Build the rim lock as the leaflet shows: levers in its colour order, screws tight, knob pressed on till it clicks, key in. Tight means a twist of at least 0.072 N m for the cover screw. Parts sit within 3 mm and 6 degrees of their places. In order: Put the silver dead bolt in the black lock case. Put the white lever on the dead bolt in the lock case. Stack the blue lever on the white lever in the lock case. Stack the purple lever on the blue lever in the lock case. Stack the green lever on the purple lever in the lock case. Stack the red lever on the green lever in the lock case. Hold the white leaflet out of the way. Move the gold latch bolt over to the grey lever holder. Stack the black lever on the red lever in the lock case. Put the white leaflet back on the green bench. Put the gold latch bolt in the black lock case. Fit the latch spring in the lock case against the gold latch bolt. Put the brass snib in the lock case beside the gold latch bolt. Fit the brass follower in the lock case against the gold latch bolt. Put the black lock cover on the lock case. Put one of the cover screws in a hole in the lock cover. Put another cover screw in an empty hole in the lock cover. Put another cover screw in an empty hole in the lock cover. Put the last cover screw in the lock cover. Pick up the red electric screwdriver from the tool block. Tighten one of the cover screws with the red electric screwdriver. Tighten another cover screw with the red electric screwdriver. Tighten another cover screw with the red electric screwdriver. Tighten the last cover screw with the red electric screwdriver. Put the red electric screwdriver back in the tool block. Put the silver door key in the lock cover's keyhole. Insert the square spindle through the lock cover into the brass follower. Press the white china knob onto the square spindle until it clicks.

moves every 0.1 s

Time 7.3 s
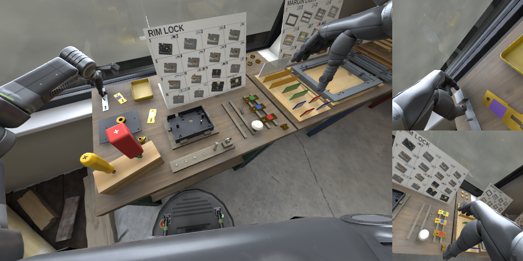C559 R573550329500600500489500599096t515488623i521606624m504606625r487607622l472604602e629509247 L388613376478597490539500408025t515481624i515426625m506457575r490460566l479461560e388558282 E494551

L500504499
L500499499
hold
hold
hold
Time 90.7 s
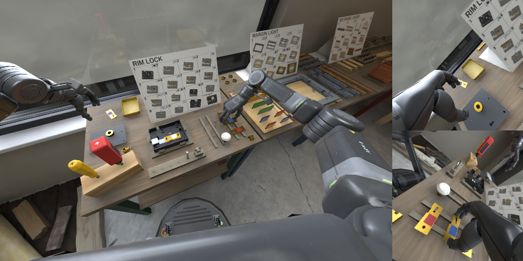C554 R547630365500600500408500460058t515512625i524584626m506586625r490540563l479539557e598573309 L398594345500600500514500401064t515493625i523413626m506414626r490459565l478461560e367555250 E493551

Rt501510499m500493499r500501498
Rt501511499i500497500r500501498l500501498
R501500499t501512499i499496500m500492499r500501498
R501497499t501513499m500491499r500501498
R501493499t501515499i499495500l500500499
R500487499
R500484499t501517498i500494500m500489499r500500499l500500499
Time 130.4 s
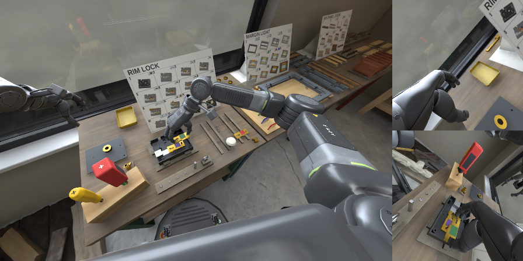C554 R485616328502600499411502453057t514513624i523583625m507586625r490542557l478541552e579571322 L390595338501600500519500402066t515494624i523413625m507413625r490460566l479461559e367554240 E489551

R480504483
R489507490
R496509495
R499509498
R501507499
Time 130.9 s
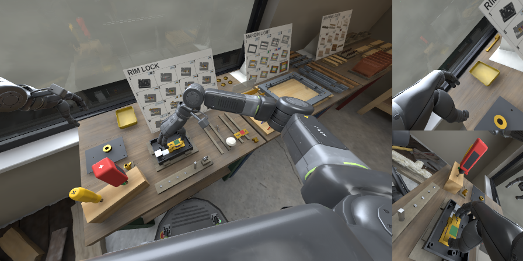C554 R480620324502600499411501454057t514513624i523583625m507586625r490542557l478541552e575574322 L390595338500600500519500402066t515494624i523413625m507413625r490460566l479461559e367554240 E489551

R501504500
hold
hold
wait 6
R501500500499501499500
R502501500
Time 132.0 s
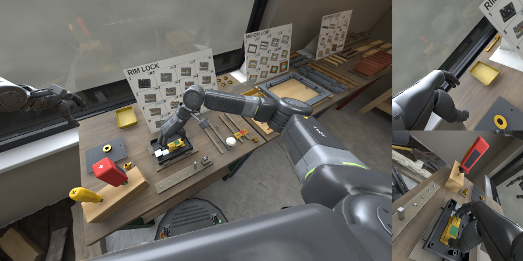C554 R480621325502600498411501454057t514513624i523583625m507586625r490542557l478541552e574574322 L390595338500600500519500402066t515494624i523413625m507413625r490460566l479461559e367554240 E489551

R502502499
R501503499
R501504499
R501504499
R501504499
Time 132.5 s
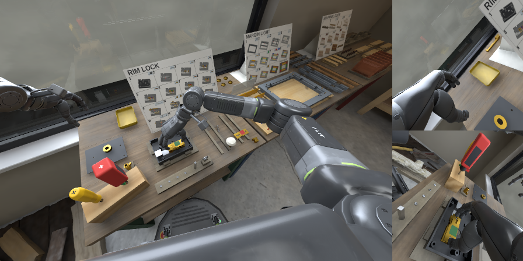C554 R480623325503600498411502454057t514513624i523583625m507586625r490542557l478541552e574575322 L390595338500600500519500402066t515494624i523413625m507413625r490460566l479461559e367554240 E489551

R501503499
R501502499
R501501500
hold
hold
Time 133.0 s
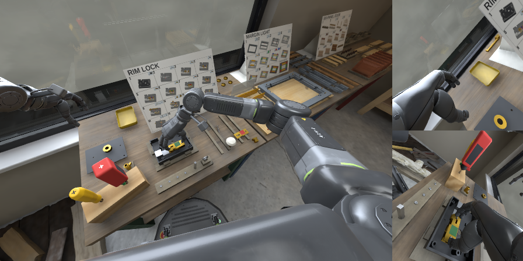C554 R480624325503600498411502454057t514513624i523583625m507586625r490542557l478541552e574576322 L390595338500600500519500402066t515494624i523413625m507413625r490460566l479461559e367554240 E489551

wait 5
Rt502522497i500491500m499487498
Rt502511499i500496500m499492499r500499503l501500501
Rt501499500i500501500m500498500r500499504l501498506
Rt501494500i500503500m500501500r500498508l500498504
Rt501493500i500504500
Rr500499505l500500502
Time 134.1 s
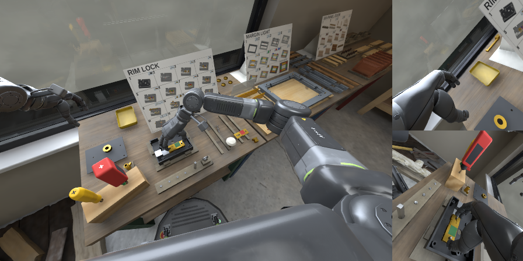C554 R480624325503600498411502454065t515507624i523587626m506587625r490540565l478539556e574576322 L390595338500600500519500402066t515494624i523413625m507413625r490460566l479461559e367554240 E489551

Rt500498500i500501500r500500502
hold
Rt500501500l501500502
R501499499
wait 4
R501497499
R501493499
R501487500
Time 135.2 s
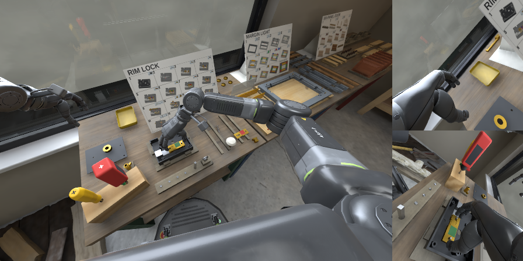C554 R480623325503600498411502454066t515507624i523587626m506587625r490540566l479539559e574576322 L390595338500600500519500402066t515494624i523413625m507413625r490460566l479461559e367554240 E489551

R500480500
R504476501
R510475502
R522481505e517488499
R534489508e527491494
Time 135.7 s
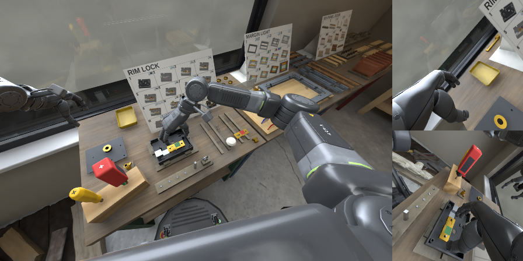C554 R484613326503600498411502454066t515507624i523587626m506587625r490540566l479539559e578571323 L390595338501600500519500402066t515494624i523413625m507413625r490460566l479461559e367554240 E489551

R545496511500499501500e536495489
R552502513e540498484
R556505513500499500500
R556505514501499500500
R557506513
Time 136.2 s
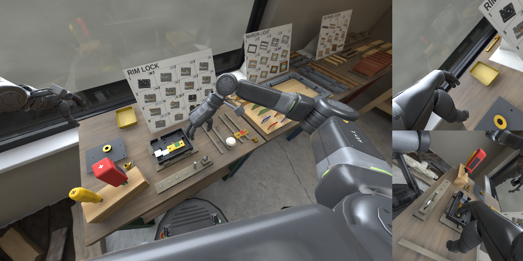C554 R510614333502600499412501453066t515507624i523587626m506587625r490540566l479539559e598569314 L390595338500600500519500402066t515494624i523413625m507413625r490460566l479461559e366554240 E489551

R558506514500499500500
R558505514500499501500e531494477
R556505513e527492479
R557506513501499500500e524493479
R555506513e519494482
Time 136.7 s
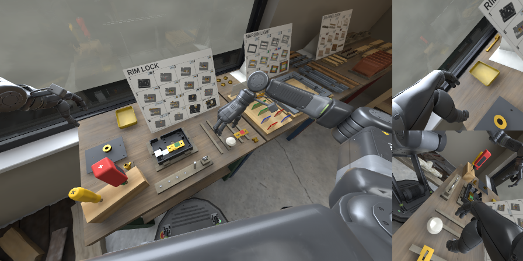C554 R539617340500600500412500452066t515507624i523587626m506587625r490540566l479539559e613566302 L390595338500600500519500402066t515494624i523413625m507413625r490460566l479461559e366554240 E489551

R550507512500499500500e515495485
R543510510
R530512506
R518513504501500500500
R508512501
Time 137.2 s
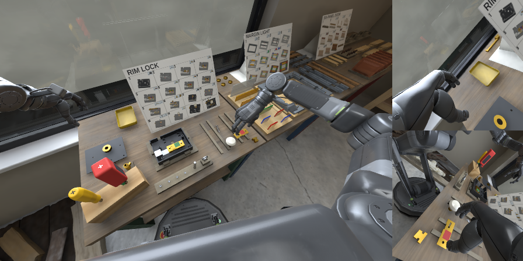C554 R558623345499600500413499451066t515507624i523587626m506587625r490540566l479539559e618565297 L390594338500600500519500402066t515494624i523413625m507413625r490460566l479461559e366554240 E489551

R503508500
R500504500
hold
hold
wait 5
Rt500494500i500506500m500506500
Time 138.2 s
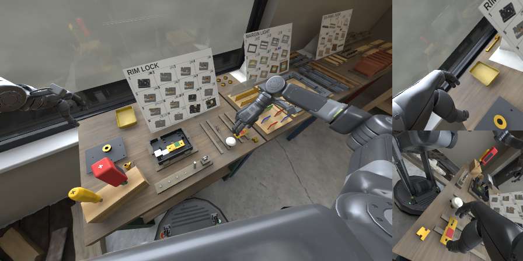C554 R559625346500600500413500451066t515507624i523587626m506587625r490540566l479539559e618566297 L390594338500600500519500402066t515494624i523413625m507413625r490460566l479461559e366554240 E489551

R501500500t500489500i500511500m500511500
R501502501
R501503501
R501507500
R500510499
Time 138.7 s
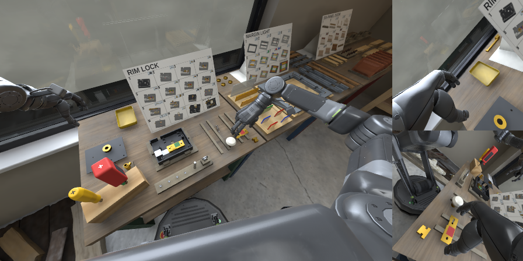C554 R559627346500600500413500451087t515496624i523598626m507598625r490540566l479539559e618567297 L390594338500600500519500402066t515494624i523413625m507413625r490460566l479461559e366554240 E489551

R500510499
R500508500
hold
R500501499
R501499499500500499500
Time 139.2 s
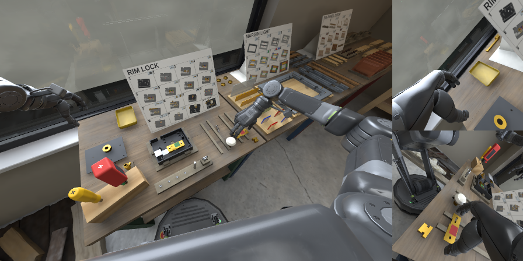C554 R559631346500600500413500451088t515496624i523598626m507598625r490540566l479539559e617568297 L390594338500600500519500402066t515494624i523413625m507413625r490460566l479461559e366554240 E489551

hold
hold
R500499499t500503500i500498500m500498500
Rt500505500i500496500m500495500
Rt500505500
Rt500505500i500497500m500495500
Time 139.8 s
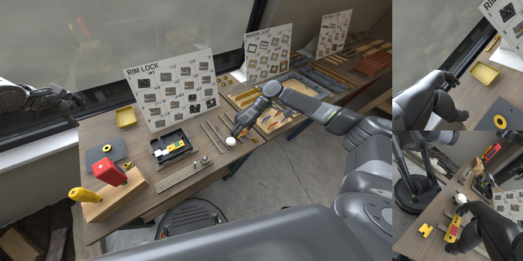C554 R559631346501600500413500451078t515501624i523594626m506593625r490540566l479539559e617568297 L390594338500600500519500402066t515494624i523413625m507413625r490460566l479461559e366554240 E489551

Rt500505500i500497500m500495500
Rt500505500i500497500m500495500
Rt500505500i500497500m500495500
Rt500505500i500497500m500500499
Rt500499500i500497500m500501500
Rt500499500i500496500m500501500
Rt500505500i500499500m500497500
Rt500509500i500498500m500495500r500500498l500500499
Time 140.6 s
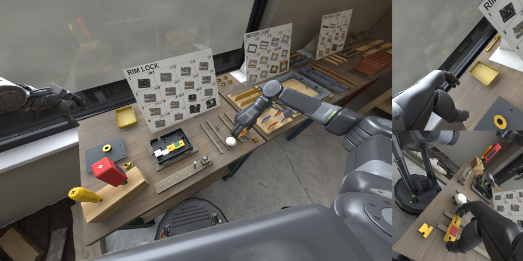C554 R559631346501600500413500451068t515506624i523588626m506589625r490540566l479539559e617568297 L390594338500600500519500402066t515494624i523413625m507413625r490460566l479461559e366554240 E489551

Rt500509500r500500497l500500498
Rt500507500i500497500m500496500
Rt500506500i500497500m500496500r500501498l500500498
Rt500508500i500496500m500495500r500501498
Rt500509499
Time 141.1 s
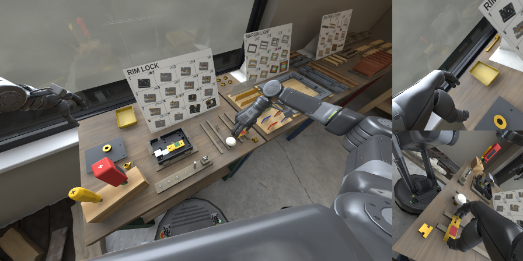C554 R559630346500600500413500451059t515512625i523585626m507586625r490541562l478539556e617568297 L390594338500600500519500402066t515494624i523413625m507413625r490460566l479461559e366554241 E489551

Rt500510499i500497500m500495499r500500498l501501499
R500499499t501511499i500497500m500494499
R500496499t501511499r500501498l500501498
R500490499t501512499i500497500m500492499
R500485500t501514498i500496500
R500483500
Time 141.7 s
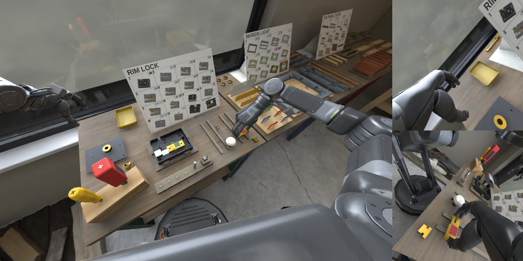C554 R559627346501600500413501451058t515513624i524584626m507587625r490542560l478541554e618567297 L390594338500600500519500402066t515494624i523413625m507413625r490460566l479461559e366554240 E489551

R500484499t501516498i500495500m499490499r500500499l501500499
R500487499
R500491499t501518497i499493499m499489498r500501498
Rt502519497i499493500m499488498l500500499
Rt502521497i499492500
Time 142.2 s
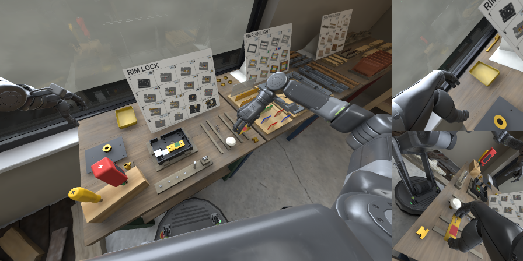C554 R559622346501600500413501451058t514513624i523584625m506587625r490542558l479541553e618566297 L390594338500600500519500402066t515494624i523413625m507413625r490460566l479461559e366554240 E489551

hold
Rt502523496i500491499m500487497r500500499l500501499
hold
hold
hold
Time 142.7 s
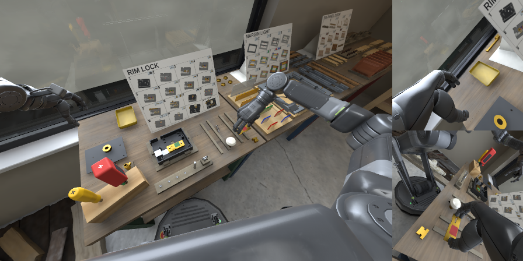C554 R559622346501600500413500451057t514513624i523584625m507587625r490542557l478542552e618566297 L390594338500600500519500402066t515494624i523413625m507413625r490460566l479461559e366554240 E489551

R496495498t503524496i499490500m499486498r499501499l500500499
R490490497
R481483494e497494505
R473477492e495493508
R465472490e493494510
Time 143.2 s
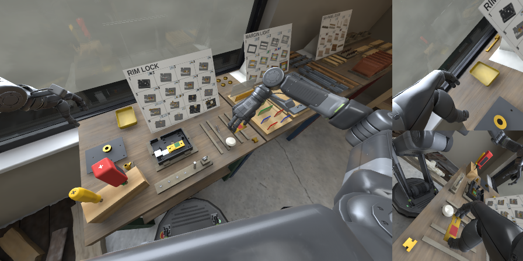C554 R550615344501600500413501451057t514513625i523584626m506587625r489543556l478542551e617564299 L390595338500600500519500402066t515494624i523413625m507413625r490460566l479461559e366554240 E489551

R460472488499500500500e489497514
R455475487e485499516
R452482486e482500518
R450489486
R449495485
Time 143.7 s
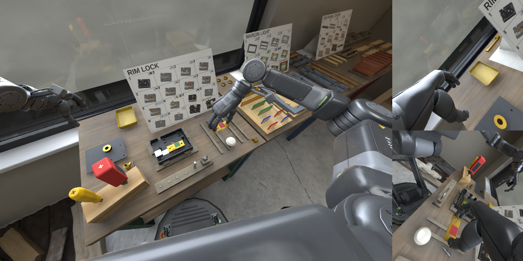C554 R526606337501600499413501451057t514513625i523584626m506587625r489543556l478542551e609563308 L390595338500600500519500402066t515494624i523413625m507413625r490460566l479461559e366554241 E489551

R448497485499501500500
R447499485
R448502485e465504521
R449505485e464504519
R450510485500500500500e462507516
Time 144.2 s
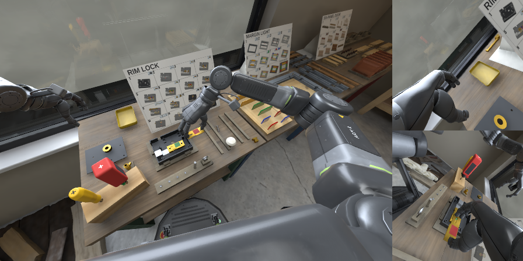C554 R499607330502600498413501451057t514513625i523584626m506587625r489543556l478542551e592566318 L390595338500600500519500402066t515494624i523413625m507413625r490460566l479461559e367554240 E489551

R453514486e462510513
R459517488e466511510
R468517490499500501500e473511506
R479516494
R489514496
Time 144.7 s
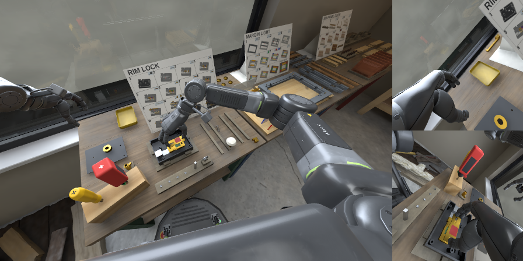C554 R481616325502600497413500451057t514513625i523584626m506587625r489543556l478542551e576572323 L390595338500600500519500402066t515494624i523413625m507413625r490460566l479461559e367554240 E489551

R496512498
R500509499
R501507499
R501504499
hold
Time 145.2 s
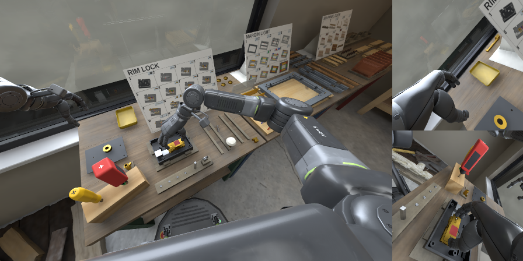C554 R480621324502600497413500451057t514513625i523584626m506587625r489543556l478542551e574574322 L390595338500600500519500402066t515494624i523413625m507413625r490460566l479461559e367554240 E489551

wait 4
R501499500
hold
hold
hold
R501499499500501500500
R501500500
R501501500500501499500
R501502500
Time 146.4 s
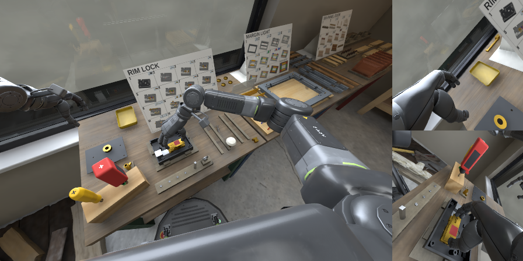C554 R480621325502600497412500452057t514513625i523584626m506587625r489543556l478542551e574575322 L390595338500600500519500402066t515494624i523413625m507413625r490460566l479461559e367554240 E489551

R501503500
R501504500
R501504499
R501504499
R501504499
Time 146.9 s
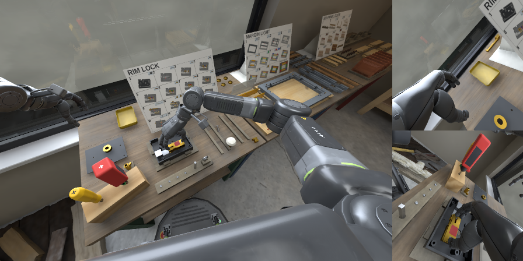C554 R480623325502600497412501453057t514513625i523584626m506587626r489543556l478542551e574576322 L390595338500600500519500402066t515494624i523413625m507413625r490460566l479461559e367554240 E489551

R501502500
R501501500
R501499499
hold
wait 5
Rt502521497i500492499m500488498r500500501l500500501
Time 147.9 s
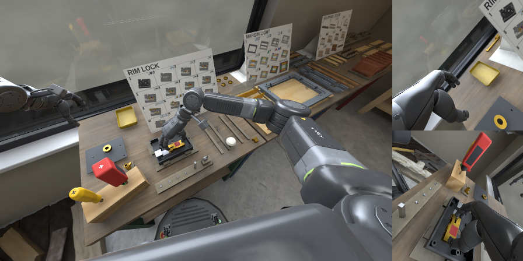C554 R480624325503600497412501453057t514513625i523584626m506587626r489543556l478542551e574576322 L390595338500600500519500402066t515494624i523413625m507413625r490460566l479461559e367554240 E489551

Rt501509499i500497499m500493499r500498504l501499504
Rt501497500i500502500m500499500r501498507l501498506
Rt501493500i500503500m500501500r501498507l501498506
Rt501492500i501504500r500499505
Rl500499502
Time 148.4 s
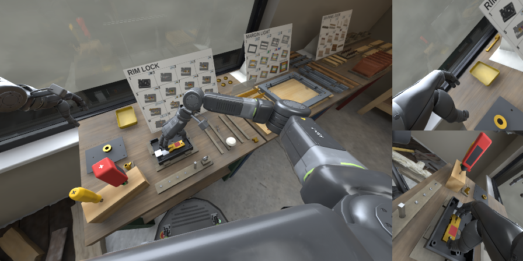C554 R480624325502600497412501453065t515507625i523587626m506587625r490540564l479539558e574576322 L390595338500600500519500402066t515494624i523413625m507413625r490460566l479461559e367554240 E489551

Rt500499500i500501500r500500502l500500502
Rr500500501
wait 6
R501497500
R501493500
R501486500
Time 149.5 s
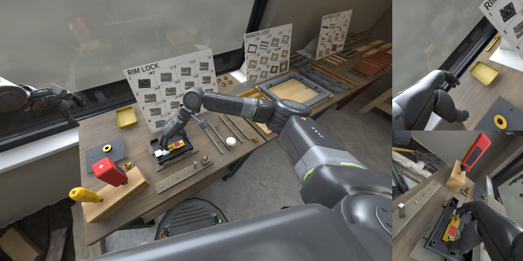C554 R480623325502600497412501453067t515506625i524588626m506588625r490540566l478539560e574575322 L390595338500600500519500402066t515494624i523413625m507413625r490460566l479461559e367554240 E489551

R501478499
R500474500501500501500
R500474500502500501500
R501480500502500501500
R501486499502500502500
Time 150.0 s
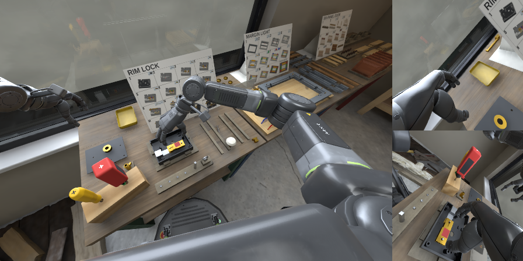C554 R480612325501600499412501453067t515506625i524588626m506588625r490540566l478539560e574571323 L390595338500600500519500402066t515494624i523413625m507413625r490460566l479461559e367554240 E489551

R501493499
R501497499
hold
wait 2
Rt500498500i500503500m500501500r500499501
Rt500492500i499509500m499506500r500499515l501498506
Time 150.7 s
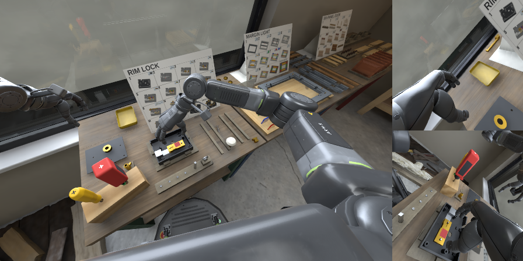C554 R480610325500600500412500453069t515505625i524590626m506588625r490540567l478539560e575570323 L390595338500600500519500402066t515494624i523413625m507413625r490460566l479461559e367554240 E489551

Rt500486499i498511500m499513500r498512541l501502528
Rt500485499i498511500m498516500r497548552l497527546
Rt500489498i498507499m498512499r497562536l492556537
Rt500495499i499506499r500551511l492555514
Rm500502500r501520499l496537493
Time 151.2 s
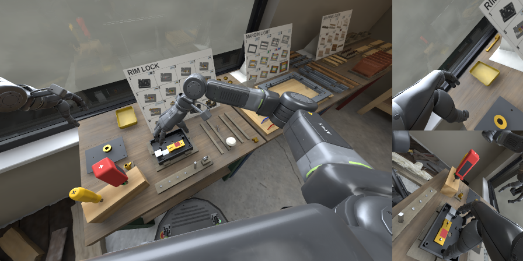C554 R480610325500600500412500453096t515488623i521606624m504606625r487601622l471594608e575570323 L390595338500600500519500402066t515494624i523413625m507413625r490460566l479461559e367554240 E489551

Rr500509499l501513495
Rt500505501i500499500m500498500r500500499l501501499
R502495500501501500500t500512502i500494501m500492500r500494500l501491504
R503488500501502500500t500516501i500489500m500488500r500489500l500494503
R504477501500504500500t500513500m500488500r500488500l500495502
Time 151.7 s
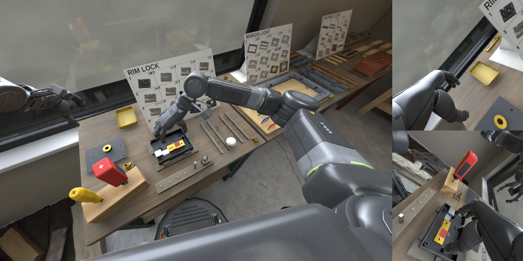C554 R481607325500600501411500454078t515502625i521593627m504596625r488596622l472593608e576569323 L390595338500600500519500402066t515494624i523413625m507413625r490460566l479461559e367554240 E489551

R506466502500506500500t500504499i500495498m500488500r500489500l500497501e506481503
R508455502500508500500t500503500i500498499m500495500r500495500l500497501e508474503
R509447502500509500500t500502500i500499500m500500501r500497500l500498501e508471503
R509443503500509500500t500508500i500497500m500501500e507471502
R509442503500509500500t500501500i500496500m500497500e504470502
